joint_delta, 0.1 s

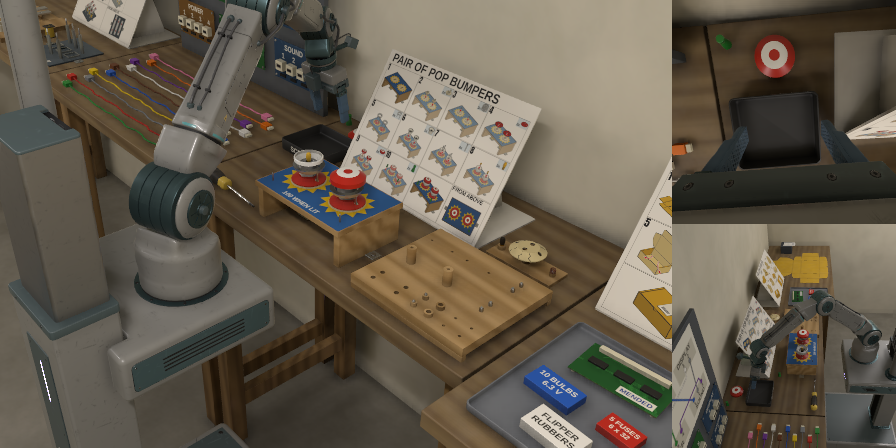R joints -19 42 12 78 -18 53 38, 643 268 78, 19 -2 -98, -1 -100 1, 87. Torso joints 510. Base. Camera -474 -1009 821, 56 63 -53, 75 -66 1

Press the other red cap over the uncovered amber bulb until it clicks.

R486574497378499542488500 B500500500
